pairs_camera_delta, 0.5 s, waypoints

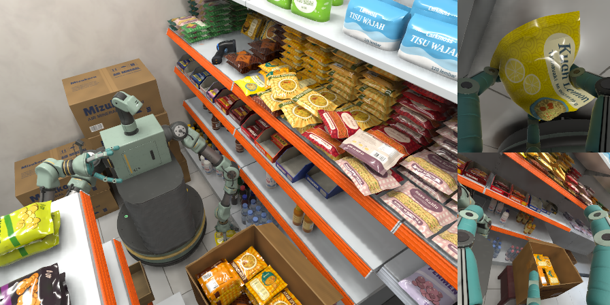R -444 33 1163, 97 -15 18, 23 62 -75, 142, tips 0 -82 147, 71 41 147, -71 41 147. L -23 529 1922, 6 73 68, 6 68 -73, 77, tips 0 53 147, 37 -23 146, -37 -22 146. Camera 1764, -7 -74 -67

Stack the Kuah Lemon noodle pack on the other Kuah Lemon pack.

R: position x=+0 y=+0 z=+0 | L: position x=+3 y=+0 z=-14 rotation rx=+1.4 ry=+1.6 rz=-1.5 grip=-4 thumb thumb_x=+0 thumb_y=-3 thumb_z=+0 index index_x=-1 index_y=+1 index_z=+0 middle middle_x=+1 middle_y=+1 middle_z=+0
